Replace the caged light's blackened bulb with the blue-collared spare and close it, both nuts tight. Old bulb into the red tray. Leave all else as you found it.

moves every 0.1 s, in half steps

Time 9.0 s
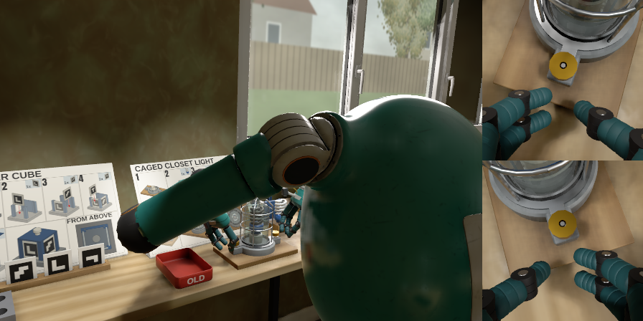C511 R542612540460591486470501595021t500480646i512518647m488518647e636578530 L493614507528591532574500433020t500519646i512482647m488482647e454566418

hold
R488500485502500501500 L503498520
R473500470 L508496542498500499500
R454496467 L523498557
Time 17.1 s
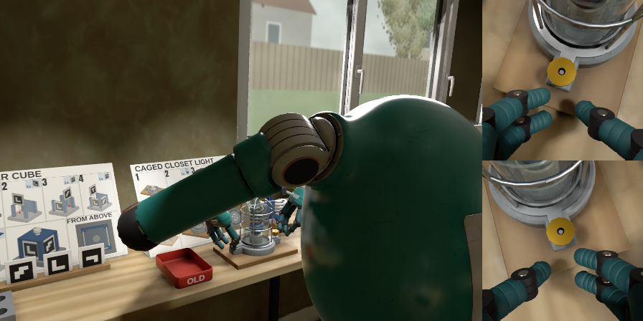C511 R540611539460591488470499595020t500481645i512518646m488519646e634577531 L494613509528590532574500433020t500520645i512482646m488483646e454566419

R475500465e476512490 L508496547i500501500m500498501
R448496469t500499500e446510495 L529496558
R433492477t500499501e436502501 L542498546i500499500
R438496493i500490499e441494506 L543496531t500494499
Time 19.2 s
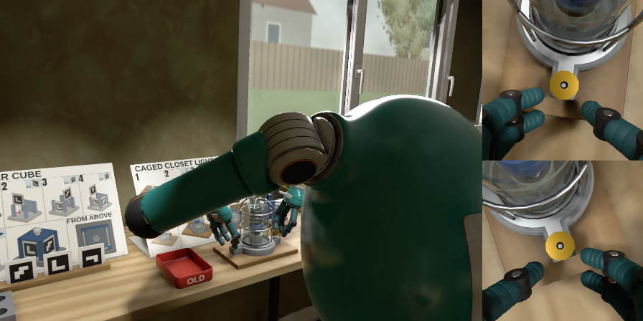C511 R537611539466594490474500596032t500475645i512524647m488524647e626576533 L495613511527594522562501421032t500525646i512476647m488476647e455563430

R476498490505508487500 L520498517492528512500
R480498492503506490500 L520500510493524510500
R487498495503504495500 L513500505495516506500
R495500497502502496500
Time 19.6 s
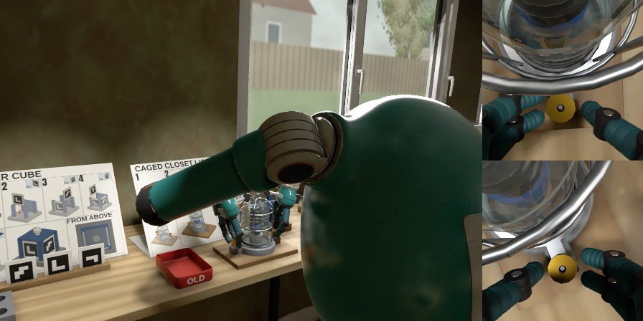C511 R532611538474596494479500598032t500475645i512524647m488524647e619575534 L499612514523597511545500410033t500525646i512475647m488476647e458560439

Re496506495
hold
hold
Rt500508500i500495500m500495500 Lt500495500i500508500m500506500
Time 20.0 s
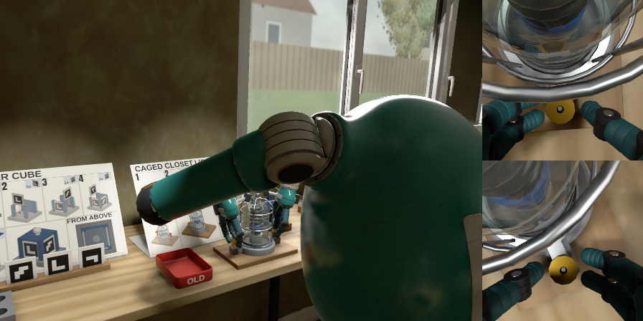C511 R532611537475597495479500598032t500475645i512524647m488524647e618575533 L499612514523597511543500410033t500525646i512475647m488476647e458560440

Rt500510500 Li500511500
Rt500507500i500495500m500495500 L500500500t500495500i500507500m500506500
Rt500499500i500495500m500495500 Lt500495500i500505500m500506500
Rt500498500i500495500m500495500 Lt500495500i500500499
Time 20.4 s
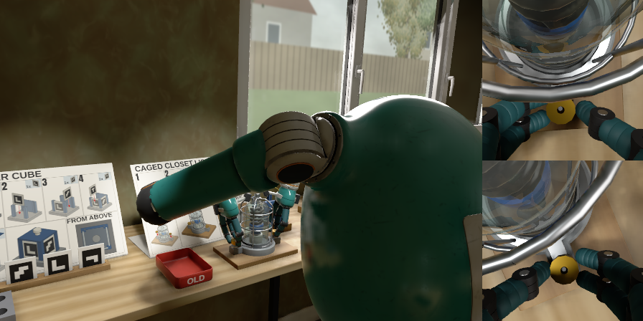C511 R532611537475597495479500598021t500481646i512519647m488519647e618575533 L499612514523597511544500410021t500520646i512482647m488482647e458560440

Rt500501500i500499500m500499500 Lt500498499i500503499m500502499
Rt500506499i500498499m500498499 Lt500496498i500505498m500504498
Rt500510497i500497498m500496498 Lt500495497i500507498
Rt500510497i500495498m500494498 Lt500494498m500505498
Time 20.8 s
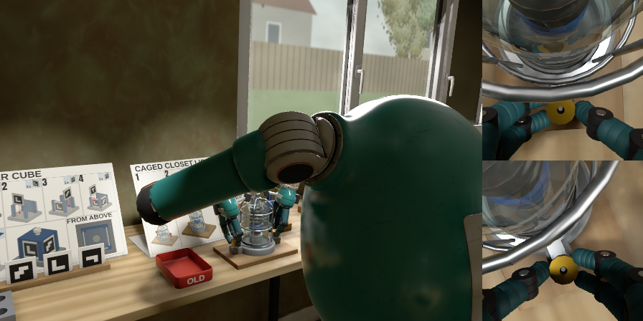C511 R532611537475597495479500598018t500481646i512517646m488517647e618575533 L499612514523597511544500410018t500518645i512483647m488483647e458560440

Rm500494498
R499498502500492500500t500509497i500495499m500493498 L500500500500492500500
R499498502499476502500 L501498498500476500500
R499498502499464502500 L501498498500464500500
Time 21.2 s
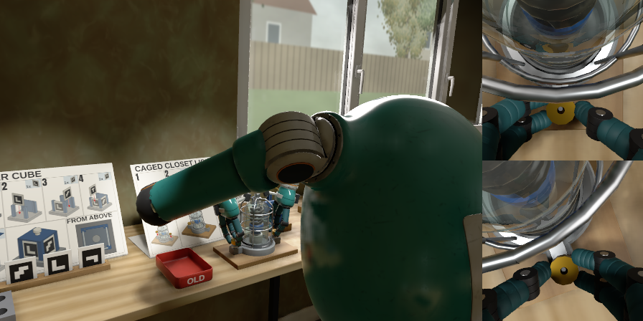C511 R532611537475597494475500597017t500482645i512516646m488517646e618574534 L499612514523597512548499412018t500518645i512483647m488484646e458561439

R499498502500462500500i500495498 L501498498500462500500
R499498502500462500500 L501498498500462500500t500494498i500507498m500505498
R499496502499460502500 L501498498503460499500t500495498i500506498
R499494502499466502500 L501494498501466498500e506514492
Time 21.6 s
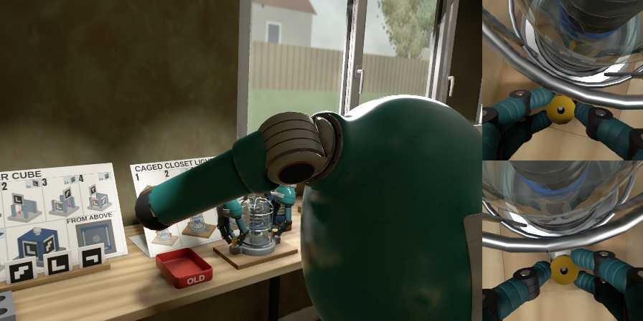C511 R532610538478597486445500584017t500482645i512516646m488517646e617571537 L499612514518597519573500432018t500518645i512483647m488484646e458563436

R499492502500480500500 L500490500500478500500m500504499
R499486502500486500500 L500484500500486500500
R499478502500484500500e491492504 L501478498500484500500
R505480507501490498500 L492480494499492502500
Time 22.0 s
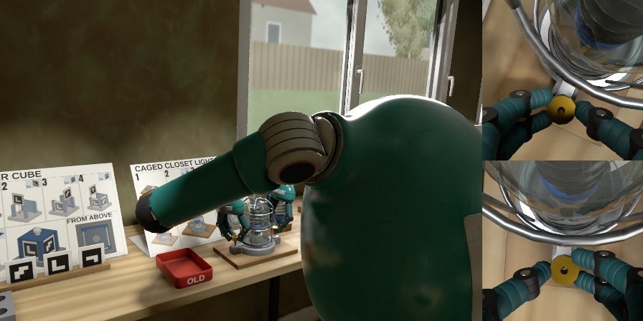C511 R532607538481597483434500575017t500482645i512516646m488517647e615568538 L499608514515597521583500444018t500518645i512483646m488484646e458563436

R517490515502502496500 L480492487496510503500
R526498529505514496500 L469500482495524504500
R535506538506526492500 L464506479493532505500
R536516539505528491500 L462510478493536505500
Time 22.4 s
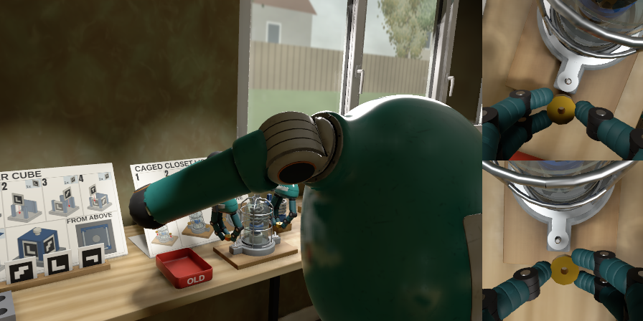C511 R537606543483598487441500581017t500482645i512516646m488517647e619567539 L493608510514598516574500433018t500518645i512483646m488484646e455560434

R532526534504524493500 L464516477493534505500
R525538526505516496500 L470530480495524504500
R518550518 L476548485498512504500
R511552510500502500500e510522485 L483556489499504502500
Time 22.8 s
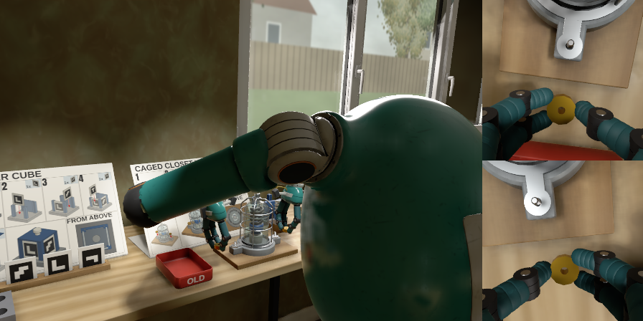C511 R543614549485599492451500587017t500482645i512516646m488517647e624568538 L487615506514599510560500420018t500518645i512483646m488484646e454559431

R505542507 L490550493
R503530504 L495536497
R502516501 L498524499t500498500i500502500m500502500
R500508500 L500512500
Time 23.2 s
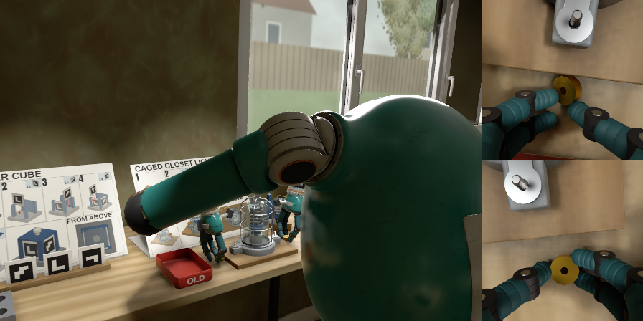C511 R544621551485598491452500587017t500482645i512516646m488517647e624571536 L485622505514599510560500420009t500514643i512488645m488487645e455562429

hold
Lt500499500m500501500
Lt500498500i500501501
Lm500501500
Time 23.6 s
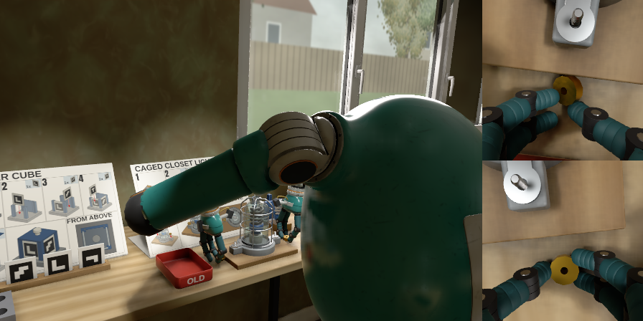C511 R543621551485598492452500587017t500482645i512516646m488517646e624571536 L485623505514599510560500420007t500513644i512489645m488489646e455562429

Rt500505498i500498499m500497499 Lt500503501i500497501m500497501
Rt500501500i500500501m500500501 L500502500t500520503i500480503m500480503
R500498500t500498500i500502500m500502500 L500498500t500539503i500463503m500463503
R500492500t500497500i500503500m500503500 L500492500t500542501i500458501m500456501
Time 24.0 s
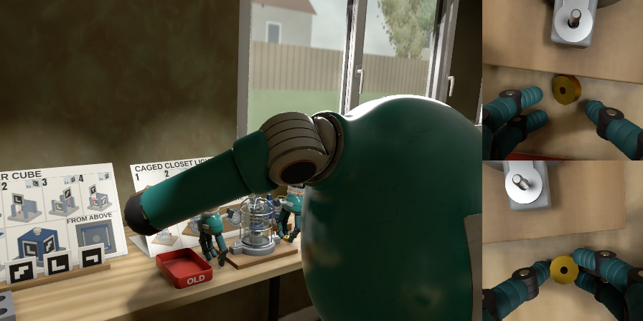C511 R544621550485599492452500587019t500481646i512517647m488518647e624571536 L485623505514599510560500420036t500529647i512474648m488479647e455562429

R500480500t500496500i500504500m500504500 L500484500i500469498m500456498
R500466500t500492500i500508500m500508500 L500472500501500498500t500514498m500469495
R502458496498502504500t500485500i500516500m500515500 L502460496505498496500m500490498
R503456490496504507500t500479500i500523500m500522500 L505456491509494491500m500502500e490494472
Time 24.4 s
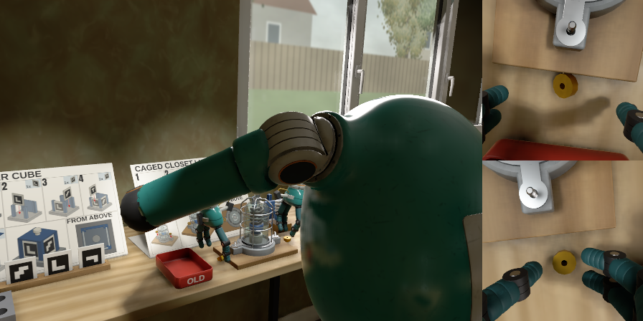C511 R544614550483598491452500588041t500470646i512528647m488528647e625569538 L485616505515598513561500421101t500558646i512444646m488437645e453559428

R506456485495504511500t500474500i500527500m500527500 L508454488516490486500
R508456480494504512500t500472500i500529500m500529500 L508452484520488483500i500499500
R506454479493506514500t500472500i500529500m500529500 L509450482522486480500
R506456479493506514500t500482499m500521499e527508491 L510452480523486478500
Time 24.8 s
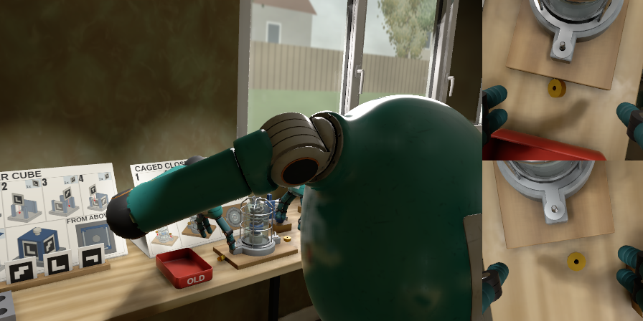C511 R545604545473596488456499590108t500437646i512562647m488562647e631568538 L488605502526592529569503427099t500558646i512443646m488442646e450558417

R509456478494506517500t500488499i500512499 L510452480524486479500
R509456478494506517500 L510452480524484479500
R509456478493504514500 L513454480524484479500
R506456479493504514500 L512454481524486479500
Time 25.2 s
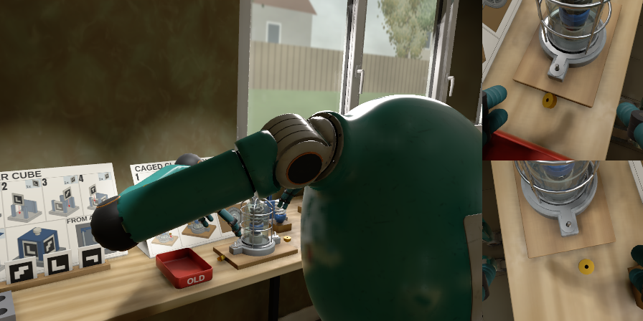C511 R547594540461591485459498591122t500430645i512569647m488569646e637570536 L490594498535580548577504436099t500558646i512443646m488442646e449557401

R505456478492506516500 L512452481523486481500
R502460479492506516500 L512452481522486480500
R494464481493506514500 L510456480522486480500
R482470482493506514500 L509460482522486480500
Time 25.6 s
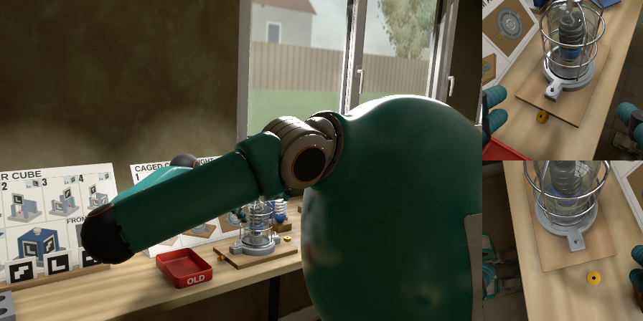C511 R546585536450585482464498593123t500429645i512569647m488569646e640570535 L493584494540566564584502446099t500558646i512443646m488442646e451556387

R468474484492506516500e484518492 L507468486519490485500
R460480486493504514500e475520492 L506478492512494490500
R457484487494504515500 L504488497507496495500
R454482488494506517500
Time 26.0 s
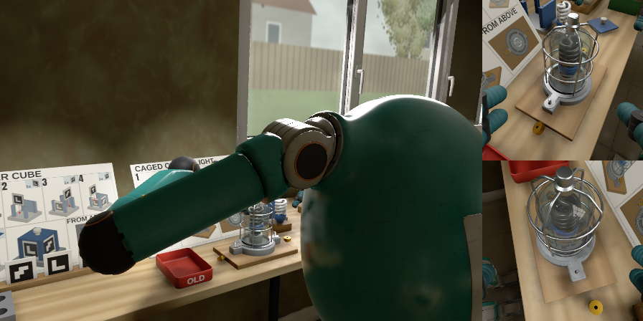C511 R537581533440578480467499594123t500429645i512569647m488569646e636574533 L494579493541558571586500450099t500558646i512443646m488442646e453557380

R455484486492506516500
R455484486494506515500
R457492487495506513500
R462504487495504509500
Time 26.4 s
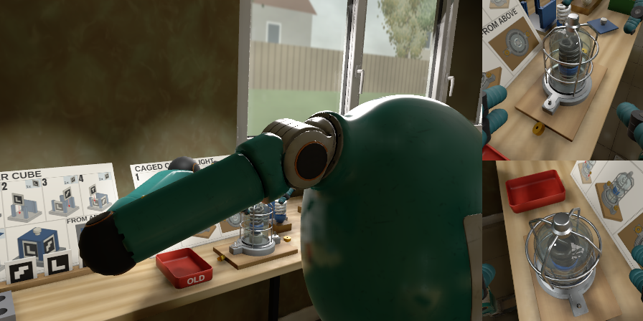C511 R527578530432570479471500596123t500429645i512569647m488569646e631577532 L494579493541558571586500450099t500558646i512443646m488442646e453557380

R465520489497502505500
R467530490
R470538489e481522479
R471540490
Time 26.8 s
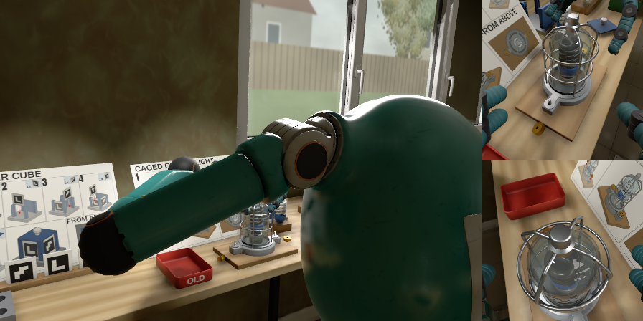C511 R520585528430569479472501596123t500429645i512569647m488569646e626580529 L494579493541558571586500450099t500558646i512443646m488442646e453557380

R471542490
R473538491
R479530494
R487520495
